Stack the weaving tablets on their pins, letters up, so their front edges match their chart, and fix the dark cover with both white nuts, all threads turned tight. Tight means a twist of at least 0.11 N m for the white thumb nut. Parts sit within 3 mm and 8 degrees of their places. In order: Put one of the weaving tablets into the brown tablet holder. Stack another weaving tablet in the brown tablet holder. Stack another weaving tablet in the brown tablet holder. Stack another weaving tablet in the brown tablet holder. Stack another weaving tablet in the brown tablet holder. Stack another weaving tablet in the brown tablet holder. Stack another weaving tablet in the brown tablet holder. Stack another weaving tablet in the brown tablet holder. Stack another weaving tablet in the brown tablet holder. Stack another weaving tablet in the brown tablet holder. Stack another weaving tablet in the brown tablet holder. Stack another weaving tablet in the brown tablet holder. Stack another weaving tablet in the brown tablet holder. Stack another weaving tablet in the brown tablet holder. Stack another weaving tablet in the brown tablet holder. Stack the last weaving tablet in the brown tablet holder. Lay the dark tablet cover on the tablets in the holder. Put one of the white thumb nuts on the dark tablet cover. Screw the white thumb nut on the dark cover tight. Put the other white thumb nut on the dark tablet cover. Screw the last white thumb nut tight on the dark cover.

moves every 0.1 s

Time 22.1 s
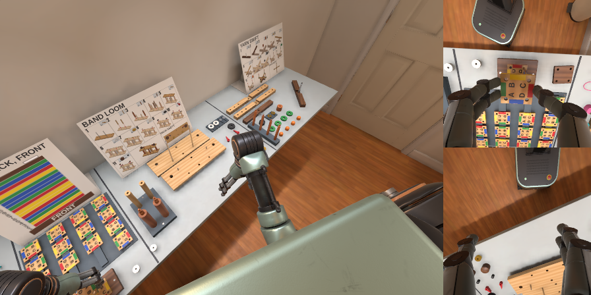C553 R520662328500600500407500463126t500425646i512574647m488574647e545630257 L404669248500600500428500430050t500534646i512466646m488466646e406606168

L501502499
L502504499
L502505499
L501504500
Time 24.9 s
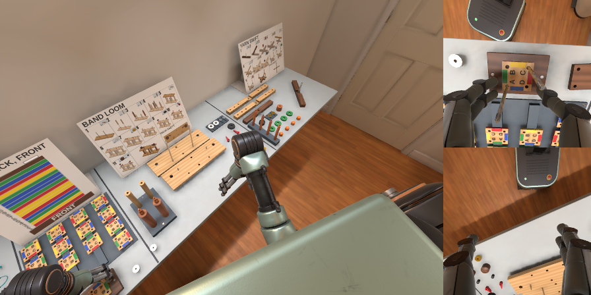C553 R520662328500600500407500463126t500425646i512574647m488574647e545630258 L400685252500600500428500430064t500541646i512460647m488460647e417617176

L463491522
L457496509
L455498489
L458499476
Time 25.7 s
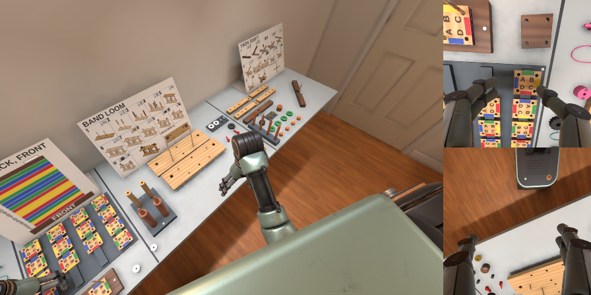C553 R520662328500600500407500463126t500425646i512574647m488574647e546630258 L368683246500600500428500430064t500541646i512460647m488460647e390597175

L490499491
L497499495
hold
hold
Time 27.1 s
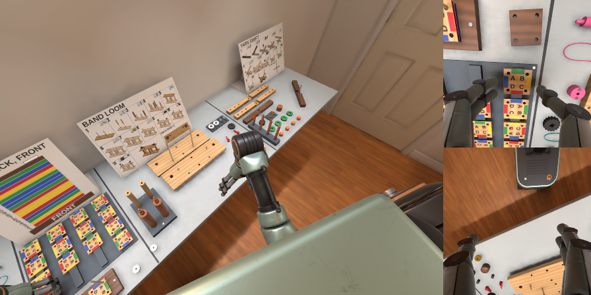C553 R520662328500600500407500463126t500425646i512574647m488574647e545630257 L365685244500600500428500430064t500541646i512460647m488460647e390596174

L502514498
L501512499
L501509499
L502504500
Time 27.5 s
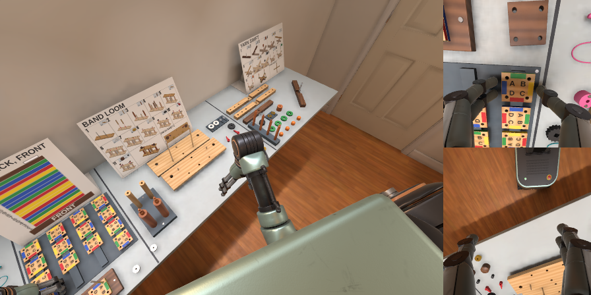C553 R520662328500600500407500463126t500425646i512574647m488574647e545630257 L365691243500600500428500430064t500541646i512460647m488460647e393601176

hold
hold
L501499499t500496500i500504500m500504500
Lt500495500i500505500m500510500
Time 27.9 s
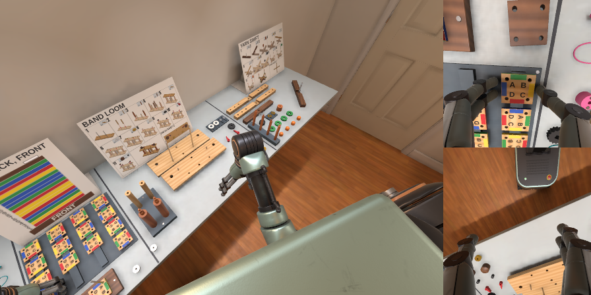C553 R520662328500600500407500463126t500425646i512574647m488574647e545630257 L366691243500600500428500430061t500539646i512462647m488461647e394602176

Lt500495500i500505500m500505500
Lt500495500i500505500m500505500
Lt500495500i500505500m500504500
Lt500499499i500501500m500501500
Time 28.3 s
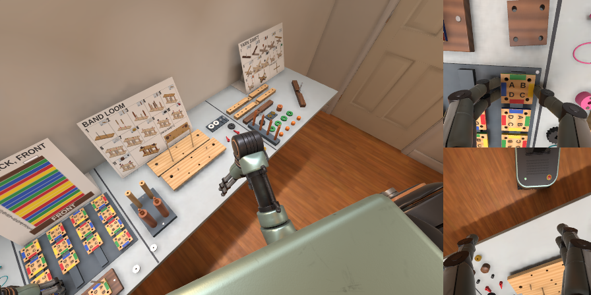C553 R520662328500600500407500463126t500425646i512574647m488574647e545630257 L366691243500600500428500430051t500535646i512466647m488467647e394602176

Lt500496499i500502500m500503500
Lt500495499
Li500503499m500504499
Lt500495499i500504499
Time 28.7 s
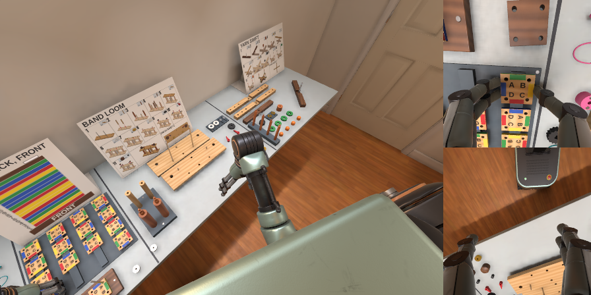C553 R520662328500600500407500463126t500425646i512574647m488574647e545630257 L366691243500600500428500430051t500534646i512466647m488467647e394602176

Lm500505499
hold
hold
L502487501
L506474502
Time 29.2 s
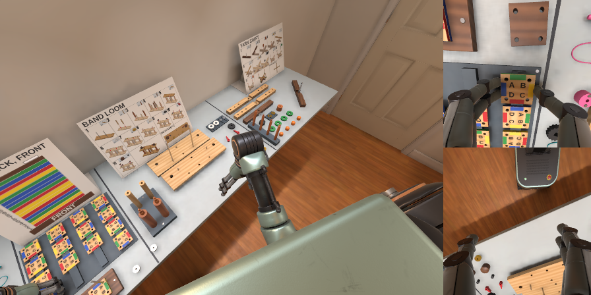C553 R520662328500600500407500463126t500425646i512574647m488574647e545630257 L366688244500600500428500430050t500534645i512467646m488467646e393600175

L515464506
L525460510
L532459513
L537462513500501500500
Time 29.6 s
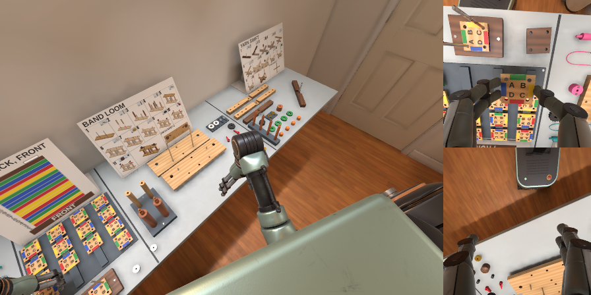C553 R520662328500600500407500463126t500425646i512574647m488574647e546630257 L376673248500600500428500430050t500534645i512467646m488467646e385589173

L544470510
L549481504
L551493499
L549501495
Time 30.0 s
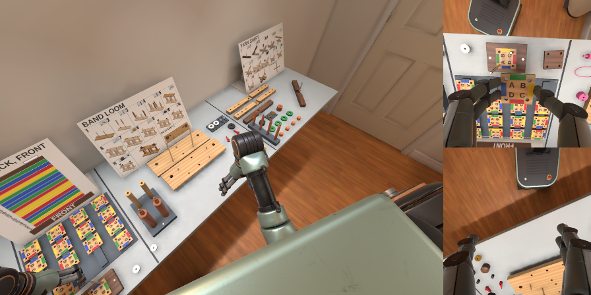C553 R520662328500600500407500463126t500425646i512574647m488574647e545630257 L395667249500600500428500431050t500534645i512467646m488467646e390594171

L541507495
L527508496
L515506498
hold
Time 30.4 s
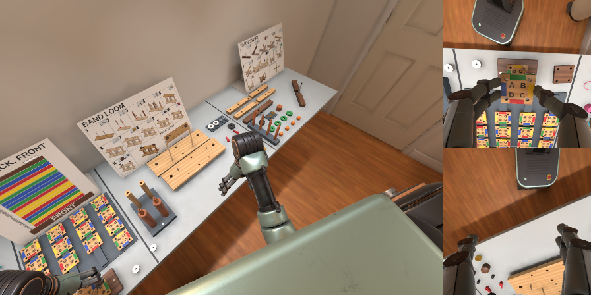C553 R520662328500600500407500463126t500425646i512574647m488574647e545630257 L404669248500600500428500431050t500534645i512467646m488467646e406607169

hold
hold
hold
hold
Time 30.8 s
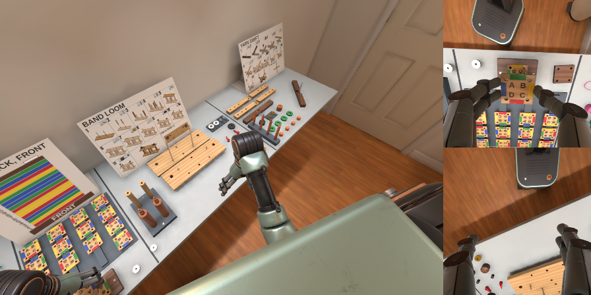C553 R520662328500600500407500463126t500425646i512574647m488574647e545630257 L405669248500600500428500431050t500534645i512467646m488467646e407607169

L502501499
L502504499501501500500
L501505499
L501505499501500500500
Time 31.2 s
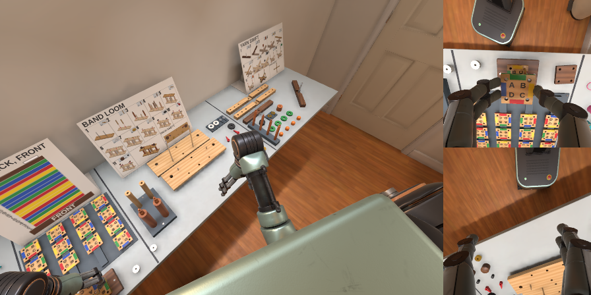C553 R520662328500600500407500463126t500425646i512574647m488574647e545630257 L405671248500600501427501431050t500534645i512467646m488467646e408608168

L501504500
L501503500
L501503500
L501503499
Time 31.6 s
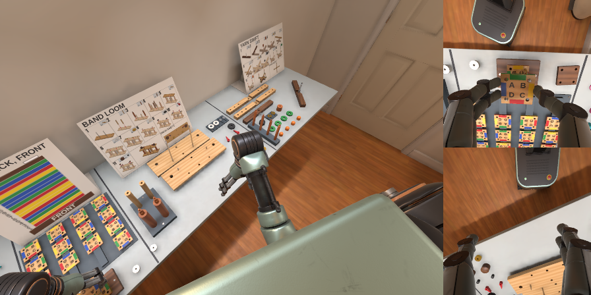C553 R520662328500600500407500463126t500425646i512574647m488574647e545630257 L405673248500600501427501431050t500534645i512467646m488467646e409609168

L501503499
L501504499
L501509499
L501515499
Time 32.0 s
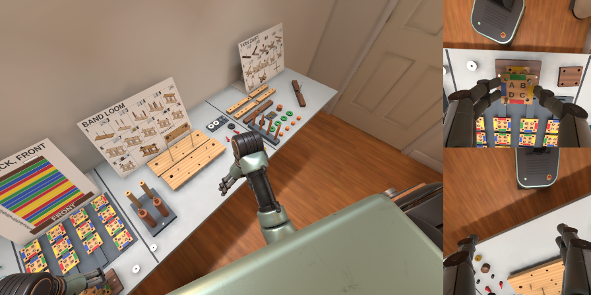C553 R520662328500600500407500463126t500425646i512574647m488574647e545630257 L405676248500600501427501431050t500534645i512467646m488467646e412610169

L501523499
L502528500
L501526500
L501520499t500496500i500502500m500503500
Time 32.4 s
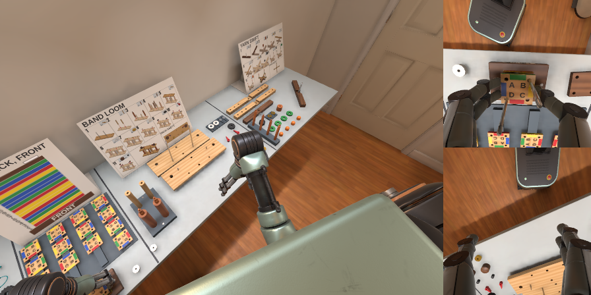C553 R520662328500600500407500463126t500425646i512574647m488574647e545630257 L405687248500600501427501431050t500535645i512467646m488467646e420615170

L500511499t500499500i500501500m500501500
Lt500501500i500499500m500499500
Lt500502500i500498500m500498500
Lt500503500i500496500m500496500
Lt500504500i500495500m500495500
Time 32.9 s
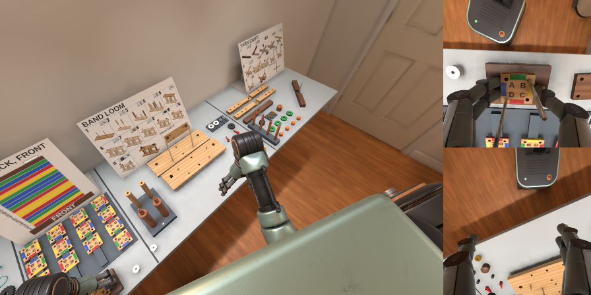C553 R520662328500600500407500463126t500425646i512574647m488574647e545630257 L405689248500600501427501431055t500537646i512465646m488465647e422616171

Lt500505500m500495500
Li500497500
L500499500t500502500
L494493506
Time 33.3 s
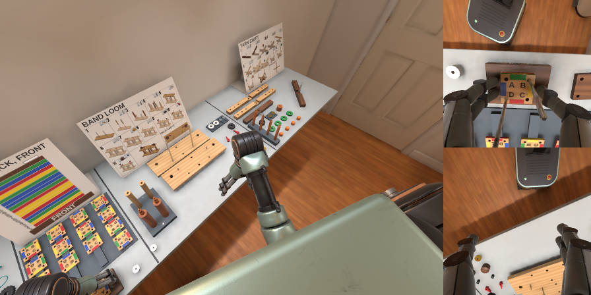C553 R520662328500600500407500463126t500425646i512574647m488574647e545630257 L405689248500600501427501431063t500541646i512461646m488461647e422616171

L486486515
L475484525
L465488531
L455493525
